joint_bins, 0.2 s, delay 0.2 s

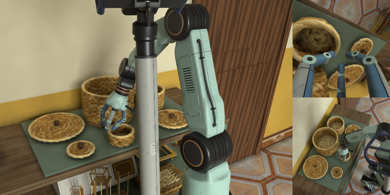R joints -14 7 120 29 42 -98, 360 186 89, -1 37 -93, 0 93 37, 27, tips 0 -25 147, 17 10 147, -17 10 147. Torso joints 198. Base. Camera -634 481 717, 82 -38 -43, -40 -91 4

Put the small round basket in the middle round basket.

128 132 129 132 124 123 11 128 128 127 123 126 126 133 126 126 128 128 128 128
